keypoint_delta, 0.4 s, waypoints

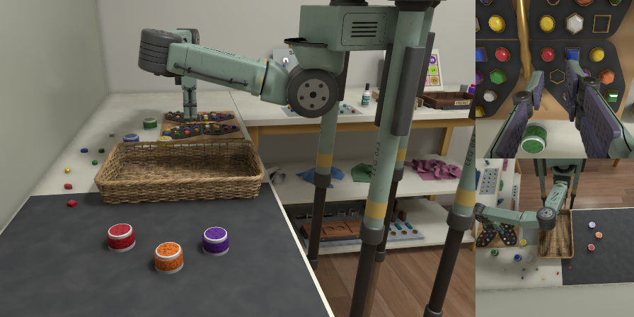R -166 369 1252, -1 100 0, 13 0 -99, 24. Base. Camera 437, 0 40 92, 100 0 0

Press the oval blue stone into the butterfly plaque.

R373490415500501498502500498 B500500500
